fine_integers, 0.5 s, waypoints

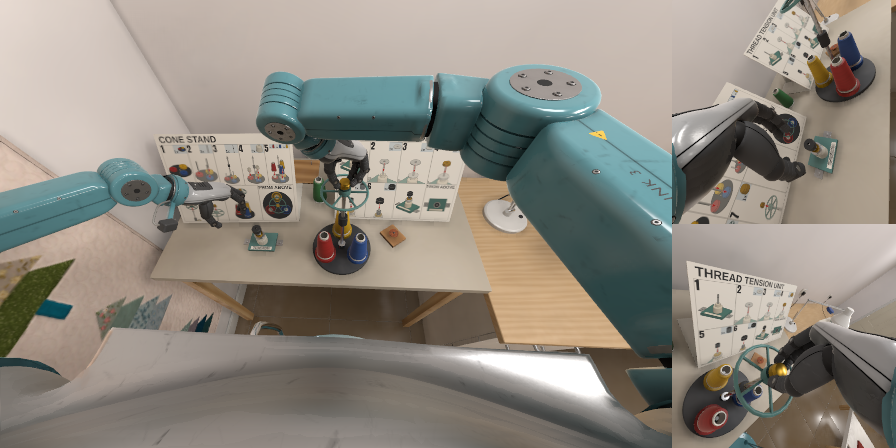R 449 3 1168, 0 0 -100, 45 -89 0, 18, tips 16 30 125, 24 62 125, 7 63 125. L 423 303 1051, 0 0 -100, -76 65 0, 52, tips 15 -13 125, 23 -80 126, 6 -81 125. Base. Head 3 56. Camera 93 5 1533, 55 3 -83, 5 -100 0
44865,268,116794,30535,7254,-67,1797,1592,2952,12461,2355,6236,12484,681,6263,12466,42295,30276,105080,-13223,28488,-13,5247,1534,-1302,12450,2346,-8046,12563,649,-8050,12538,0,0,0,500,9858

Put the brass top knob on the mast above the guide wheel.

44836,171,116860,31351,1522,-50,297,1686,4636,11967,2216,5508,12255,580,5552,12264,42320,30209,105132,-13221,28485,-10,5234,1531,-1261,12448,2340,-8040,12565,646,-8058,12534,5,-7,1,502,9858
